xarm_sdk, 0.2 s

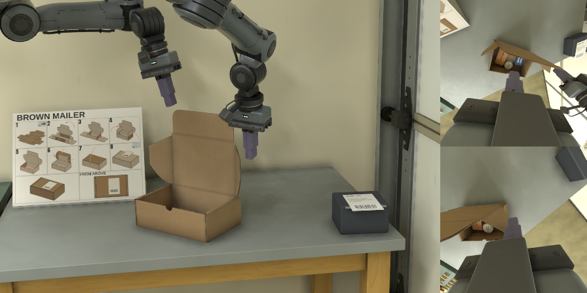R 595 -289 1024, 16 10 -98, 15 -99 -7, 0. L 564 -58 1137, 11 -22 -97, 20 -95 23, 0. Base. Camera -722 -1225 1471, 76 60 -26, 61 -79 -3
right.set_servo_cartesian([594.6, -288.5, 1023.9, -175.7, -10.0, 7.6])
right.set_gripper_position(0)
left.set_servo_cartesian([563.6, -58.1, 1137.4, 166.4, -3.6, 12.9])
left.set_gripper_position(0)
base.move(0.0, 0.0, 0.0)

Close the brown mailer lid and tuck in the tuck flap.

right.set_servo_cartesian([594.5, -290.0, 1023.9, -175.9, -10.0, 7.6])
right.set_gripper_position(3)
left.set_servo_cartesian([587.2, -73.5, 1136.2, 162.2, 0.0, 8.5])
